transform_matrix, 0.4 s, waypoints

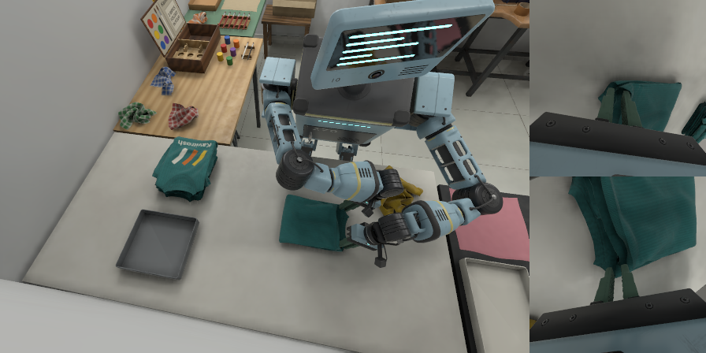R 351 67 840, 7 -45 -89, -2 -90 44, 14. L 495 73 838, 7 -47 -88, 0 -88 47, 14. Base. Camera 801 -119 1741, -50 -13 -86, -20 98 -3
right matrix: 0.997 -0.019 0.075 0.351 0.016 -0.895 -0.445 0.067 0.075 0.445 -0.892 0.840; gripper: 0.014
left matrix: 0.997 0.000 0.074 0.495 0.034 -0.884 -0.465 0.073 0.065 0.467 -0.882 0.838; gripper: 0.014
base: 0.000 0.000 0.000

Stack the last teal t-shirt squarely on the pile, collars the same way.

right matrix: 0.997 -0.012 0.075 0.353 0.010 -0.957 -0.291 0.083 0.075 0.291 -0.954 0.850; gripper: 0.016
left matrix: 0.998 0.010 0.066 0.497 0.029 -0.954 -0.298 0.089 0.060 0.300 -0.952 0.848; gripper: 0.017
base: 0.000 0.001 0.000
